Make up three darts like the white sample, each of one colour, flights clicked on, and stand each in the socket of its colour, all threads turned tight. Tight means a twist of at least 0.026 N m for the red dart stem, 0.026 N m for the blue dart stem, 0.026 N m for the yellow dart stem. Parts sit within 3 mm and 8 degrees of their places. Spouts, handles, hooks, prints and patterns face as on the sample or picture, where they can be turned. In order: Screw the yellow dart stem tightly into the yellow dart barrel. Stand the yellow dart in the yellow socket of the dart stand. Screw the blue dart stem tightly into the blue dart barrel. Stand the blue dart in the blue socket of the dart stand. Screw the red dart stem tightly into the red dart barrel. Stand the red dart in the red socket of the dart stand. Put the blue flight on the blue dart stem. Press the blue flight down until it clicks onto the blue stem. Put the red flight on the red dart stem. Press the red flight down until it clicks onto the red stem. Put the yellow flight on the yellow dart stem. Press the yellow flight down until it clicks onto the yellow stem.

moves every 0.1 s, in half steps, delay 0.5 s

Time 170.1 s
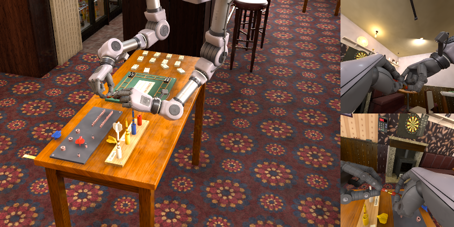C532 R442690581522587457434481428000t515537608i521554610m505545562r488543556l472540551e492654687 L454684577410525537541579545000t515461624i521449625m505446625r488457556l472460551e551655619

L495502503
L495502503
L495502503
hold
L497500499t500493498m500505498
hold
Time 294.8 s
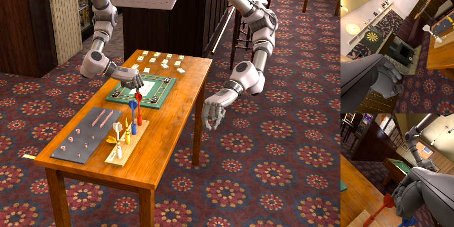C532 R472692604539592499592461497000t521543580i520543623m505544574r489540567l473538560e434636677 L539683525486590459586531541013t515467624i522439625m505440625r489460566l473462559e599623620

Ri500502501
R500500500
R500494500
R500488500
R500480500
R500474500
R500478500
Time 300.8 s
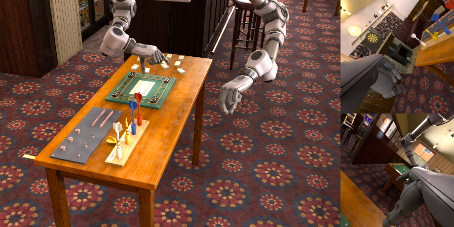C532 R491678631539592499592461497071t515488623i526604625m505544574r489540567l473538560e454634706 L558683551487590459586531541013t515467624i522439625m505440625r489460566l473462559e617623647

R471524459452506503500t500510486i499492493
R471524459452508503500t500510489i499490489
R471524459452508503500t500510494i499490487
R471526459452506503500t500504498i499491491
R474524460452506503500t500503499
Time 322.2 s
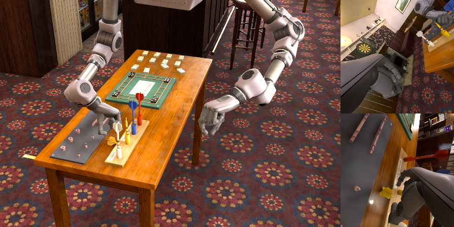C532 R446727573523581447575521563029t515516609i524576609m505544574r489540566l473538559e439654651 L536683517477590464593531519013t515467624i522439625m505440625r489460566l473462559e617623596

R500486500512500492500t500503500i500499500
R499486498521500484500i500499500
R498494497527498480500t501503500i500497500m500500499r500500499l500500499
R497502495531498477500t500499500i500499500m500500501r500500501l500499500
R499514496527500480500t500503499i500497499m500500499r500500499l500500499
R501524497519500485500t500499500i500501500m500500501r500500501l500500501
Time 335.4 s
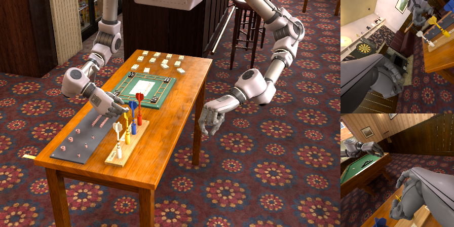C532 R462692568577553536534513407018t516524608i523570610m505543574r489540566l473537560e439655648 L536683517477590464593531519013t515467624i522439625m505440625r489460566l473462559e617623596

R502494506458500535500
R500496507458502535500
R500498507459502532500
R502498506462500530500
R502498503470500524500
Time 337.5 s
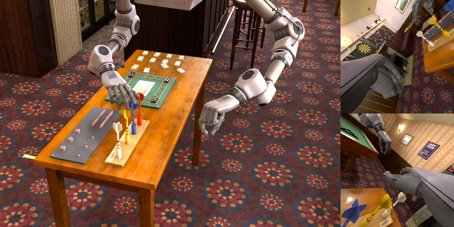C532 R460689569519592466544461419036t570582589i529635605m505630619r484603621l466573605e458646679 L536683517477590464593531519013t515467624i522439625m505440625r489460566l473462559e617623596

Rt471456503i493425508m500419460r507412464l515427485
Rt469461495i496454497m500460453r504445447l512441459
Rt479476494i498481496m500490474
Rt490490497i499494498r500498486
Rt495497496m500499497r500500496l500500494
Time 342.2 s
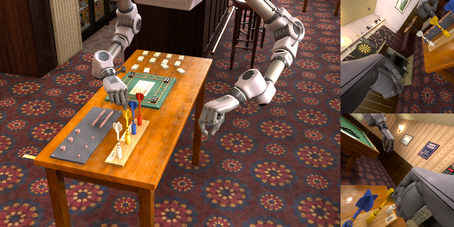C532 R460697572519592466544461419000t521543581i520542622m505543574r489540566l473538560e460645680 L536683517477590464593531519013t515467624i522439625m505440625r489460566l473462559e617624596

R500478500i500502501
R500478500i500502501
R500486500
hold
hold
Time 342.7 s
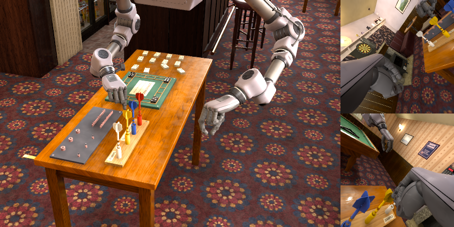C532 R459693571518592466544461419000t521544580i520544623m505543574r489540566l473538560e458645681 L537683517477590464593531519013t515467624i522439625m505440625r489460566l473462559e617623596

hold
R499494498
R499488498
R500480500
R500474500
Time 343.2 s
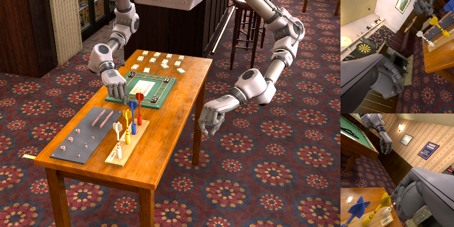C532 R459689572518592466544461419000t521544580i520546624m505543574r489540566l473538560e457644682 L537683517477590464593531519013t515467624i522439625m505440625r489460566l473462559e617623596

R500478500
R500484500
hold
R500498500
hold
hold
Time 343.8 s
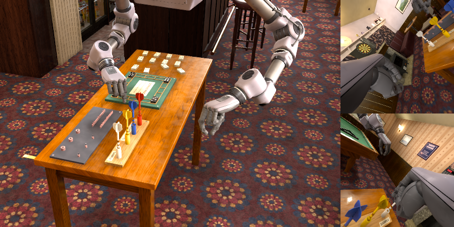C532 R459686571518592466544461419000t521544580i520546624m505543574r489540566l473538560e456644682 L536683517477590464593531519013t515467624i522439625m505440625r489460566l473462559e617623596

Rt500500502i500504501
Rt499499515i501518505
Rt497483537i504538505
Rt495456541i505551500
Rt495446526i504543496
Rt497461508
Rt499480499
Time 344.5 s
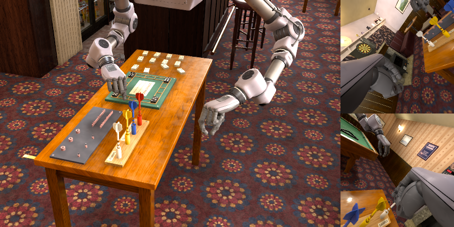C532 R459683571518592466544461419000t521544581i520547625m505543574r489540566l473538560e456644683 L536683517477590464593531519013t515467624i522439625m505440625r489460566l473462559e617623596

hold
hold
hold
hold
hold
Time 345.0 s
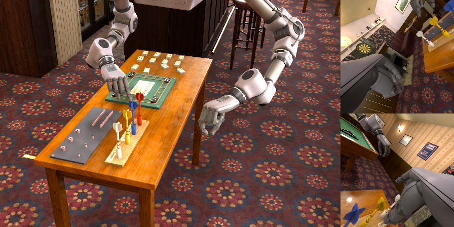C532 R459683571518592466544461419065t515492624i525600626m505543574r489540566l473538560e456644683 L536683517477590464593531519013t515467624i522439625m505440625r489460566l473462559e617623596

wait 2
R503504498505500497500t500505501i500501500
R507510496512500492500t500509501i500498500
R510516493522500486500t500511501i500494500
R513522491531500482500t500511500i499491500
R512524490538500482500t500511495i499490499
R511524491543502481500t500511490i499490494
R506522491544506483500t500511486i499490490
R503518493543508486500t500510488i500490486
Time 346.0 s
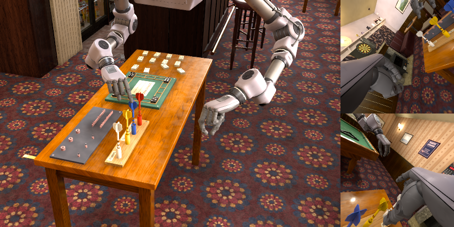C532 R461684571522593471542464417062t515495624i525600626m505543574r489540566l473538560e455645681 L537683517477590464593531519013t515467624i522439625m505440625r489460566l473462559e617623596

R500514493543510489500t500510493i500491489
R497510492539510491500t500504498i499490494
R497506495530508495500t500503499i500496498
R498504497519506497500t500502500i500496500
R499502498509504499500t500505499i500497499m500500499l500500499
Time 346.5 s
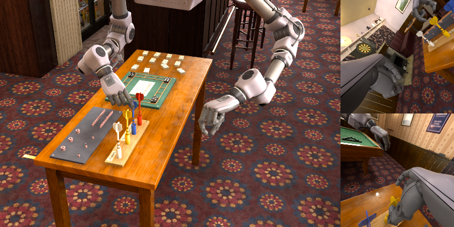C532 R464691570537593505535491407035t516513613i524583618m505543574r489540566l473538560e453651668 L536683517477590464593531519013t515467624i522439625m505440625r489460566l473462559e617623596

R500500500t500501500i500499500m500500501l500499500
Rt500502499i500497499m500500499
Rt500499500i500501500m500500501
hold
Rl500501500
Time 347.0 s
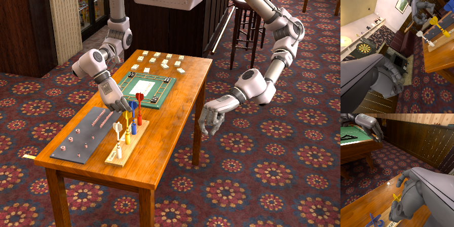C532 R464692569545585527528515405022t516520608i523572610m505543574r489540566l473538560e450654656 L536683517477590464593531519013t515467624i522439625m505440625r489460566l473462559e617623596

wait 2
R500504500
R500510500
R500518500
R501524502
R500528500
R500526500
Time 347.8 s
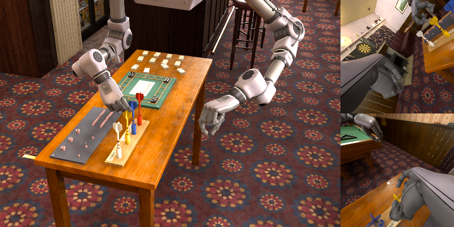C532 R464692569544585527528515405021t516522608i523572609m505543575r489540566l473538560e450654656 L536683517477590464593531519013t515467624i522439625m505440625r489460566l473462559e617623596

R500524500
R500520500
R500514500
R500510500
hold
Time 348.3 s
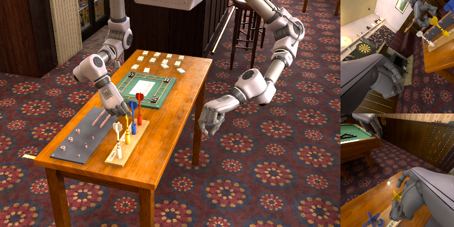C532 R464698570544585527528515405021t516522608i523572609m505543575r489540566l473538560e451654656 L536683517477590464593531519013t515467624i522439625m505440625r489460566l473462559e617623596

hold
hold
Rt500503500i500497500
Rt500505500i500495500
hold
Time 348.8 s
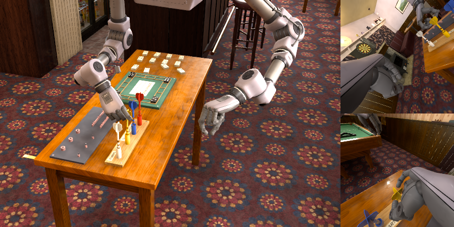C532 R464702570544585527528515405021t516522608i523572609m505543575r489540566l473538560e451654656 L536683517477590464593531519013t515467624i522439625m505440625r489460566l473462559e617623596

Ri500495500
Ri500496500
Rt500501500i500496500
Rt500502500i500496500
Rt500503500i500496500
Rt500503500i500496500
Rt500504500i500495500
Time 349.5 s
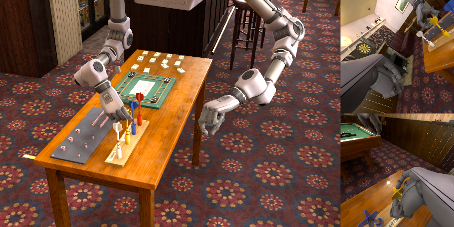C532 R464702570544585527528515405014t516526608i523566609m505543575r489540566l473538560e451654656 L536683517477590464593531519013t515467624i522439625m505440625r489460566l473462559e617623596

Ri500496500
Rt500503500i500495500
Rt500503500i500495500
Rt500499500i500499500
Rt501502498i500498498m500500498r500500499l500500499
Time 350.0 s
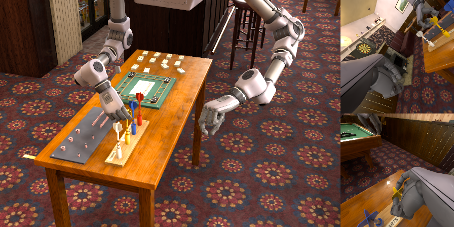C532 R464702570544585527528515405008t516529608i522560609m505543575r489540566l473538560e451654656 L536683517477590464593531519013t515467624i522439625m505440625r489460566l473462559e617623596

Rt501505497i500496496m500500497r500500497l500500497
Rt501504498i500497498m500500497
Rt500503499i500497499m500500497r500500497
Rm500500497r500500497l500500498
Rm500500497l500500498
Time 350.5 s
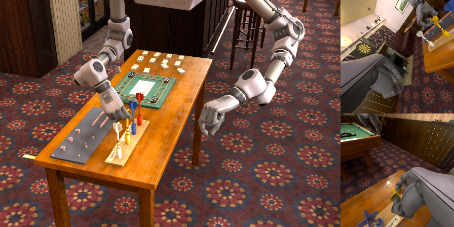C532 R464702570544586527528515405002t515532609i522555610m505543575r489540566l473538560e451654656 L536683517477590464593531519013t515467624i522439625m505440625r489460566l473462559e617623596

Rt501504499m500500497r500501498
hold
Rr500501499l500501499
R500500500
R499500498502502499500
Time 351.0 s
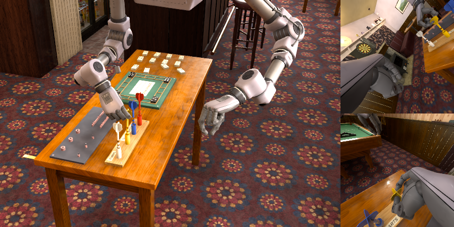C532 R464702570544585527528515405002t515532608i522554609m505544571r489540563l473538557e451654656 L536683517477590464593531519013t515467624i522439625m505440625r489460566l473462559e617623596

R499498498502506499500
R497496499501510497500
R496496501502510496500
R494496499502508496500
hold
R500500500500502500500
hold
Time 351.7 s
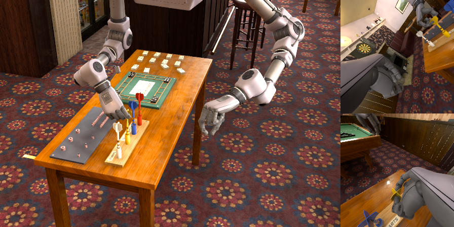C532 R463702569545585527526516405001t515533608i522554609m505544567r488542560l473539554e451654656 L536683517477590464593531519013t515467624i522439625m505440625r489460566l473462559e617623596

hold
hold
R501502497
R501504497
R502506499
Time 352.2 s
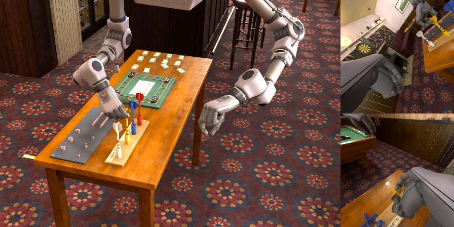C532 R463701569549584525521516404001t515533608i522554609m505544567r488542560l473539554e450654658 L536683517477590464593531519013t515467624i522439625m505440625r489460566l473462559e617623596

hold
R501504504
R499502506
R498502504t501504499i500496499
R496502501m500501499r500500499l500500499
hold
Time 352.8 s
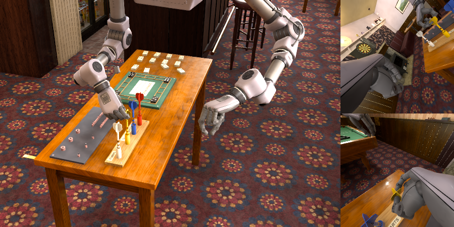C532 R463702569549584525521516404001t515533608i522554609m505544567r488542560l473539554e450654657 L536683517477590464593531519013t515467624i522439625m505440625r489460566l473462559e617623596

R502502499t501505498m500500499
Rt501506498i500496498m500500498r500501499l500501499
Rr500501498l500501498
Rt501507498i499495497m500501497r500501498
Rt501508497i499494496
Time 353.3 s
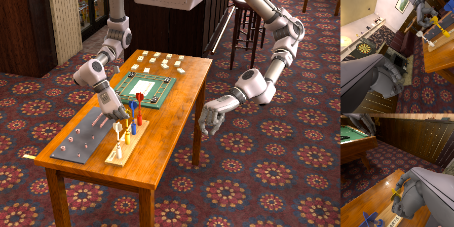C532 R462702569549584525521516404001t515533608i521554609m505544567r488542559l473539554e450654658 L536683517477590464593531519013t515467624i522439625m505440625r489460566l473462559e617623596

Rt501506498i500495497
Rt501502499i500498499m500500501
Rt500499500i500501500m500499502r500500501l500500501
hold
Rt500498500i500501500
Ri500502500
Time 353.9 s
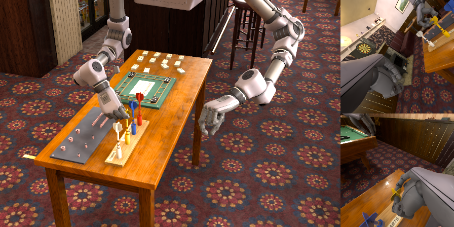C532 R463702569549584525521516404001t515533608i521554609m505545563r488543557l472540552e450654658 L536683517477590464593531519013t515467624i522439625m505440625r489460566l473462559e617623596

Rt500496500i500504500
Rt501493500i501509500m500500502r500499502l500499502
Rt500491501i501511500m500499505r500499504l500499504
Ri501510501m500500506r500499505l500499504
Rt500498500m500500506r500499505l500499504
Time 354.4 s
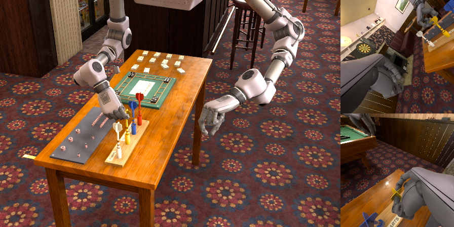C532 R463703569549584525521516404002t515532608i522555609m505544565r488543558l472540552e450654658 L536683517477590464593531519013t515467624i522439625m505440625r489460566l473462559e617623596

Ri500502500m500500504r500499504l500499503
Rt500502500m500500503r500499503
Rt500501500
Rl500500501
hold
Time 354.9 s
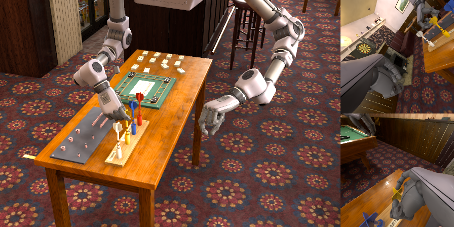C532 R463703569549584525521516404017t515523609i523566609m505543569r488542561l473539556e450654658 L536683517477590464593531519013t515467624i522439625m505440625r489460566l473462559e617623596

hold
R500494500
R500486500
R497476499
R497466499
R496456498
R499450498
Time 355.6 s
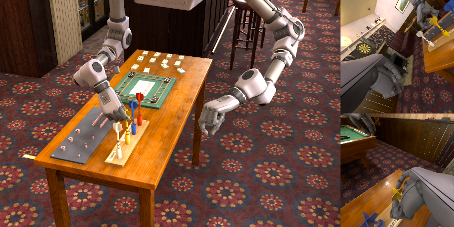C532 R463703569549584525521516404017t515524608i523568609m505544574r489540566l473538559e450654658 L536683517477590464593531519013t515467624i522439625m505440625r489460566l473462559e617623596

R499442498
R500434500
R498430501
R500436500
R500448500
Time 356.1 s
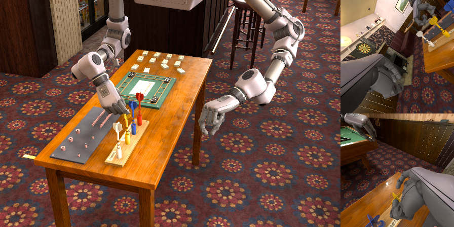C532 R462694569549584524521516404017t515524608i523568609m505544574r489540566l473538559e449654658 L536683517477590464593531519013t515467624i522439625m505440625r489460566l473462559e617623596

R500466500
R500484500
hold
hold
hold
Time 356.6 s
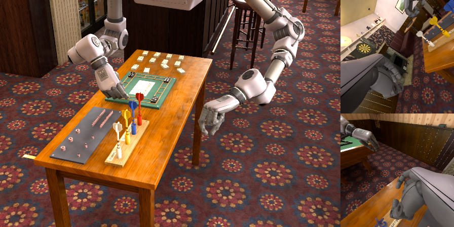C532 R462678569549584524521516403017t515524608i523568609m505544574r489540566l473538559e446654656 L536683517477590464593531519013t515467624i522439625m505440625r489460566l473462559e617623596

hold
hold
hold
hold
hold
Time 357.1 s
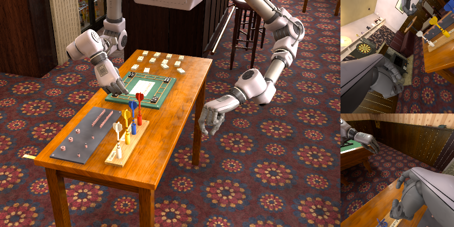C532 R462674569549584525521516404017t515524608i523568609m505544574r489540566l473538559e445654655 L536683517477590464593531519013t515467624i522439625m505440625r489460566l473462559e617623596

hold
hold
hold
hold
hold
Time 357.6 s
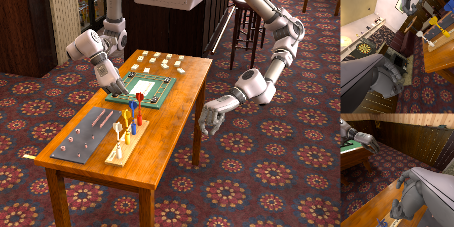C532 R462674569549584525521516404017t515524608i523568609m505544574r489540566l473538559e445654655 L536683517477590464593531519013t515467624i522439625m505440625r489460566l473462559e617623596

done
